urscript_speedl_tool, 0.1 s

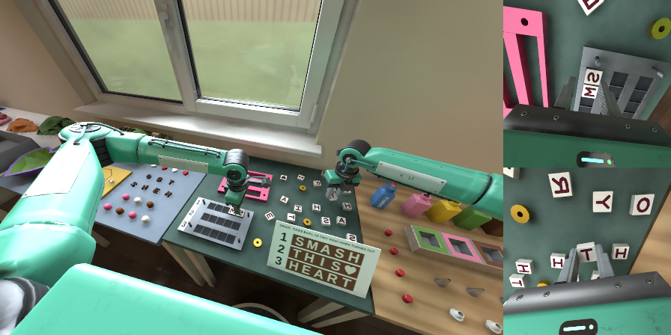R 321 535 408, 0 100 0, 100 0 5, 27. L -45 532 354, 0 100 1, -30 1 -95, 38. Base. Camera 586, 0 69 73, 100 0 0

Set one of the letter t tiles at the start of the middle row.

speedl(in_tool([-0.057, -0.206, -0.147, 0.01, 0.01, 0.26]), a=5) # right
rq_move(218) # right
speedl(in_tool([-0.102, -0.190, -0.104, 0.00, 0.00, 0.00]), a=5) # left
rq_move(163) # left
set_base([0.000, 0.000, 0.00])
